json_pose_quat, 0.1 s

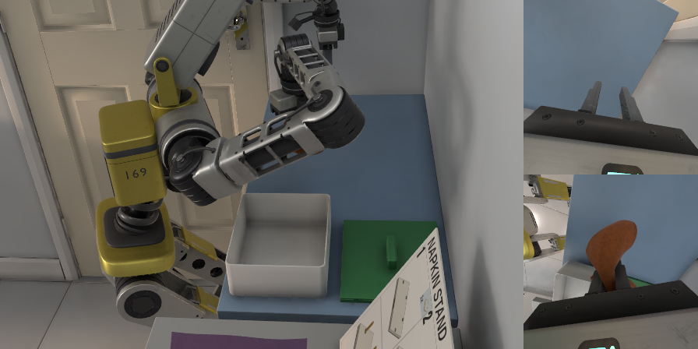R 295 -61 157, 0 0 -100, 98 21 0, 13. L 476 285 143, 0 0 -100, 24 97 0, 34. Base. Camera -40 -1294 936, 16 81 -56, 97 -24 -8
{"right": {"position": [0.295, -0.061, 0.157], "rotation": [0.000, -0.629, -0.778, 0.000], "gripper": 0.013}, "left": {"position": [0.476, 0.285, 0.143], "rotation": [0.001, 0.123, 0.992, 0.000], "gripper": 0.034}, "base": [0.000, 0.000, 0.000]}

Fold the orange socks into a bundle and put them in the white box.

{"right": {"rotation": [0.000, -0.626, -0.779, 0.000], "gripper": 0.007}, "base": [0.000, 0.000, -0.023]}
